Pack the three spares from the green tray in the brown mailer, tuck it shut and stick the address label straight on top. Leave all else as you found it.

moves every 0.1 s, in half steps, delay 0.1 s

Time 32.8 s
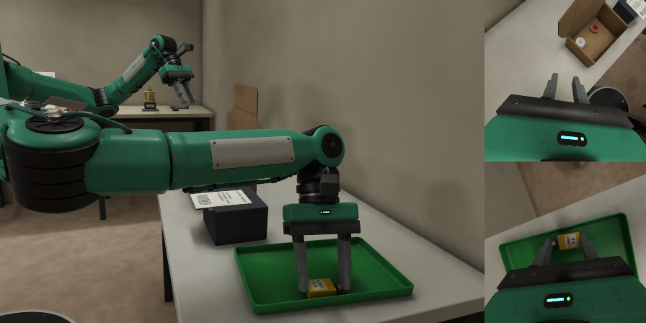C516 R533580358505591458401500488056e445526343 L456527528546582465439500420030e360535579

R482428513
R465418525500498500500
R443430544500496500500
R430448562500496500500
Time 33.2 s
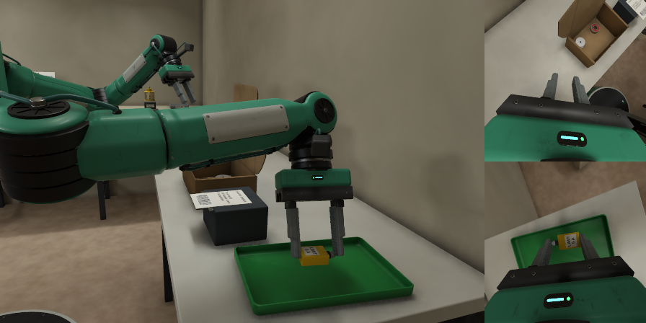C516 R529565362506591458401500487056e444522340 L455527528546582465439500420030e360535579

R423466573500496500500e494484485
R424474577500496502500e501466494
R424480581e506454503
R427484585500498502500e510454513
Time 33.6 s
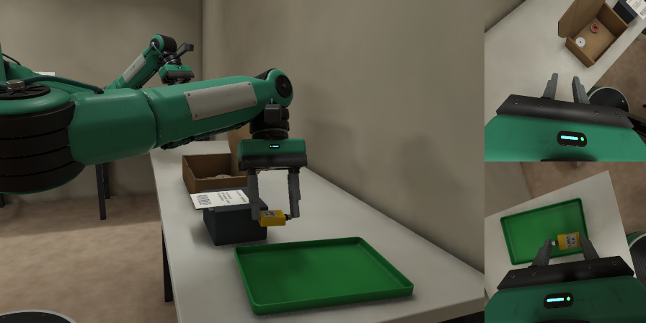C516 R513558377508590458401501483056e442517335 L455527528546582465439500420030e360535579

R429486588502496502500e513452520
R432488590502496502500e516446532 Le500498500
R436490592500496502500e520442546
R440490595500496500500e522440556
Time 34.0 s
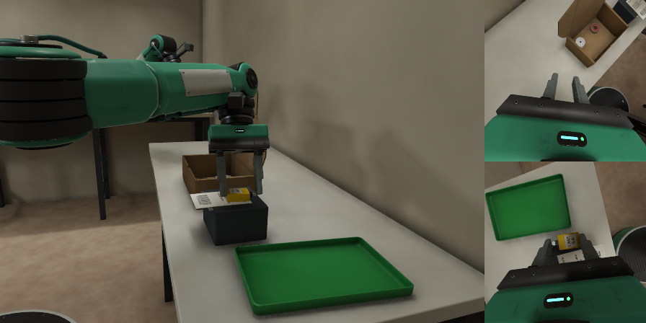C516 R499555395509591458402500481056e444506338 L455527528546582465439500420030e360535579

R447490598500496500500e521436566
R451490600e521434578
R457492601500496502500e520450584
R462494604502496500500e520476590
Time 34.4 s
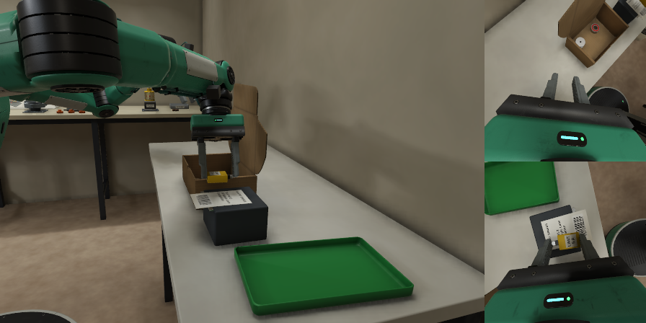C516 R488554417510590458402500478056e448493351 L455527529546582465439500420030e360535579

R466496606502496500500e517480597
R474496604500496500500e510470602
R480496606500496500500
R484500607502496500500
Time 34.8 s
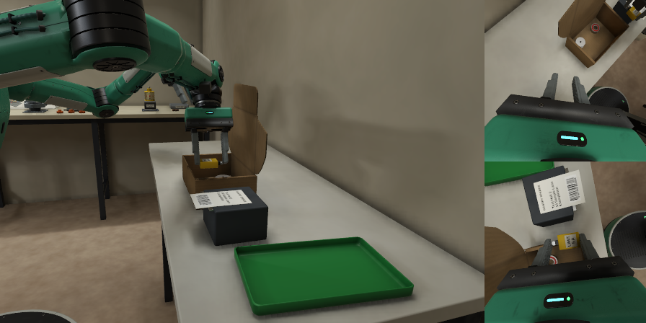C516 R482553439511590458403500475056e451486370 L455527529546582465439500420030e360535579

R493502608502496500500
R498502605500494498500
R503502593
R504502574502496500500
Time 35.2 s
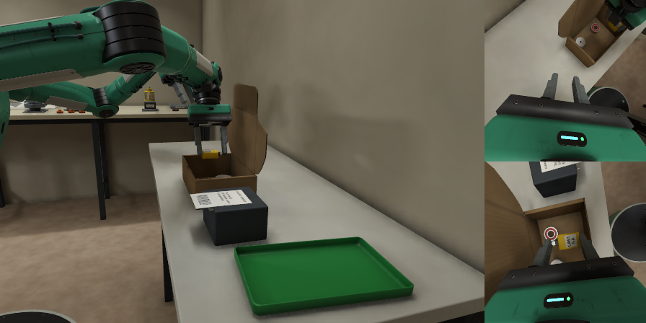C516 R480554463512590459404500472056e452487393 L455527529546582465440500420030e360535579

R505502552
R504502530
R502500512
hold
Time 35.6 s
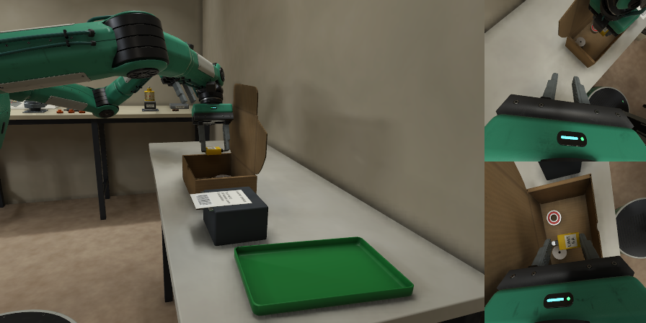C516 R481555473512591460404500471056e450489405 L455527529546582465439500420030e360535579

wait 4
R499498496
hold
R499498496
hold
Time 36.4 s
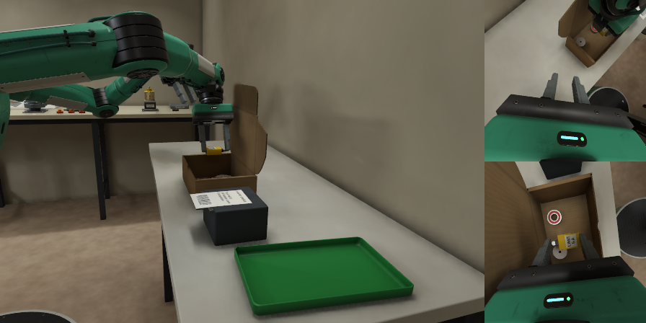C516 R482555473512591460404500471056e450490406 L455527529546582465440500420030e360535579

hold
R497522494500498498500
R497546492
R498568486
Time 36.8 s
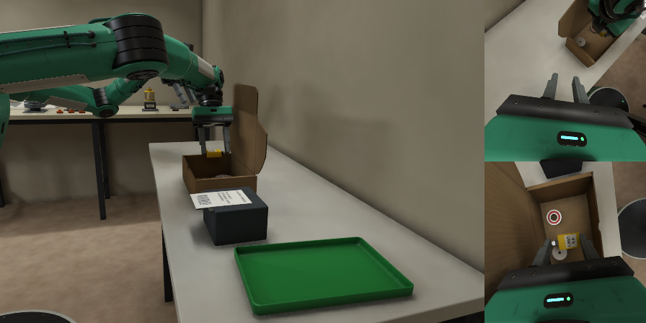C516 R482558472513591460405500470056e450490405 L455527529546582465439500420030e360535579

R502576482
R503576479
R504564481
R502548486
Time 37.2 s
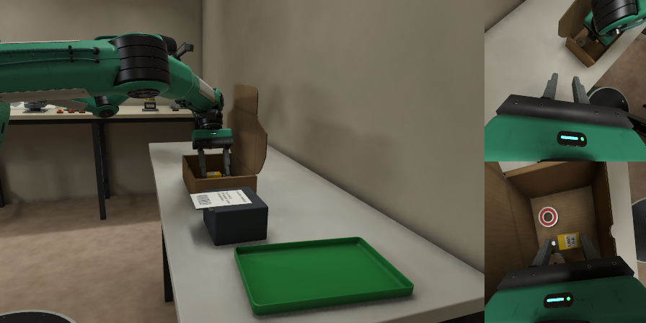C516 R482574469513591460405500470056e452498404 L455527529546582465439500420030e360535579

R501534490500500500510
R501516494500500500509
hold
R498498498
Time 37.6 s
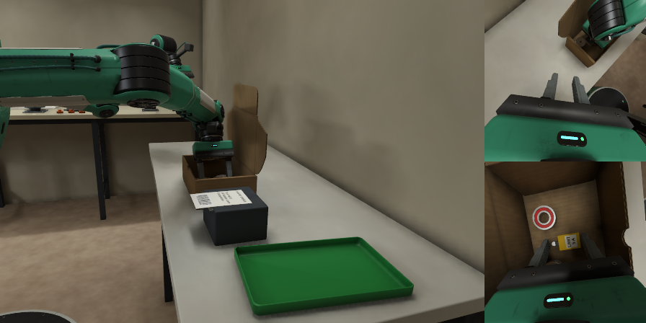C516 R483580468513590459405500470065e452503403 L455527529546582465439500420030e360535579

hold
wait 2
R496478503
R495456509
R494436513
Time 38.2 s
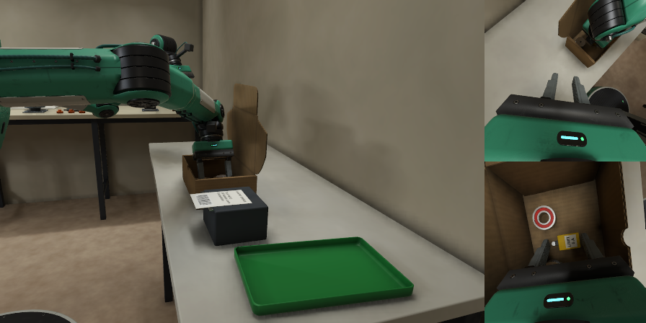C516 R483579468513590459405500470065e452502403 L455527529546582465439500420030e360535579

R494426515500498500500e493462511
R494426515500492500500e492456513
R496432513500484500497e493464511
R497448506498474498500
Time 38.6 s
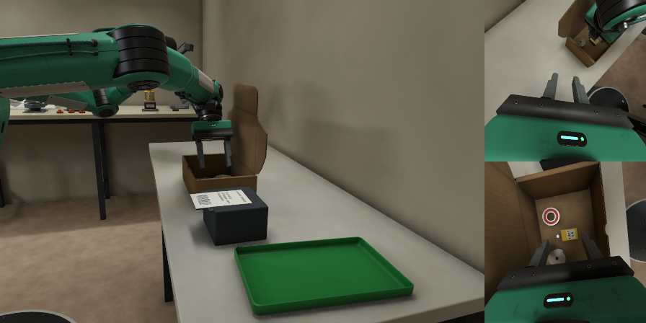C516 R482565471514591460405500467065e451493405 L455527529546582465439500420030e360535579

R498458500498468498500
R499466492498464498500
R500468488499464496497
R498472482499462496500
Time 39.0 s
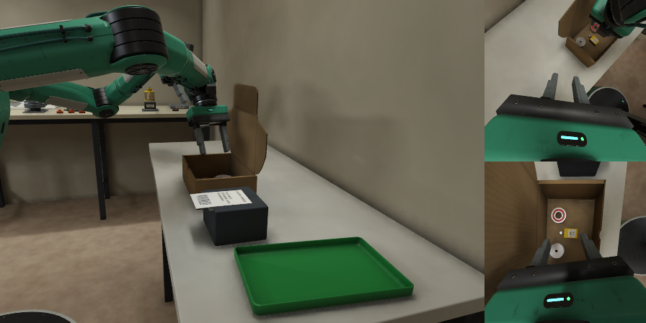C516 R481555472524590463415501447062e450487402 L455527529546582465439500420030e360535579

R497472478498462498500
R497476476498464498500
R499478476498464498497
R498478474498464498500
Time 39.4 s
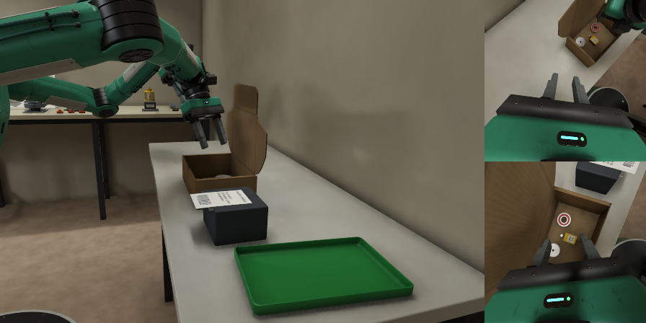C516 R481549468536589471433502426059e451482393 L455527529546582465439500420030e360535579

R497478476500464498500
R497476476500464498500
R495476476498462498496
R495476478497462496500
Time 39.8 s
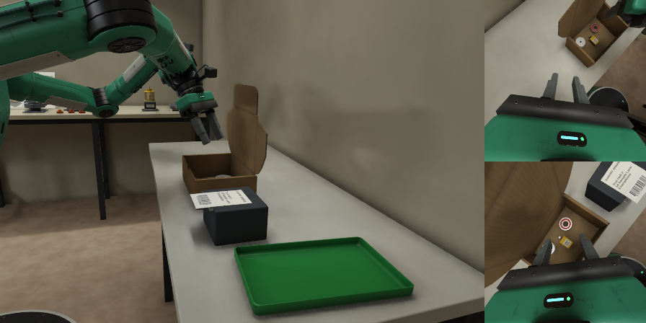C516 R481545463544588481456503410056e450479382 L455527529546582465439500420030e360535579

R495476478497464496500e494488452
R495476478500464498500e491488451
R495474478500464498496
R495474480498464498500
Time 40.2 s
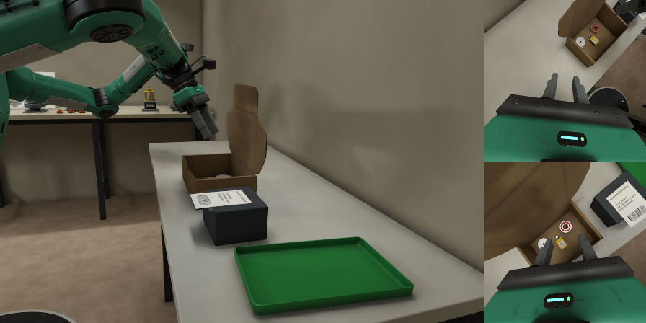C516 R481540459550586493483502402052e449475371 L455527529546582465439500420030e360535579

R496474482498464498500
R494474483498464498500
R494474483500464498500
R494476485500468498500
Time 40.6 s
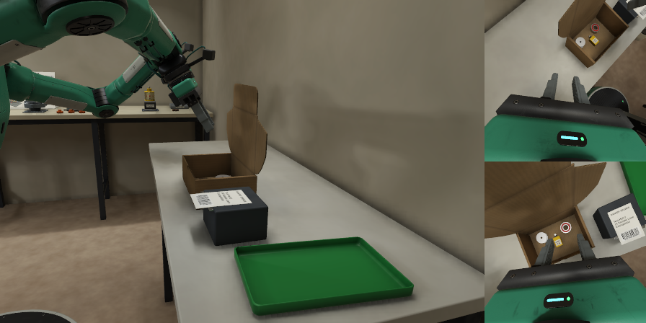C516 R480535455551586506510501400048e446475359 L455527529546582465439500420030e360535579

R494480489500476498497
R497486492500484498500
R497490496500488500500
hold
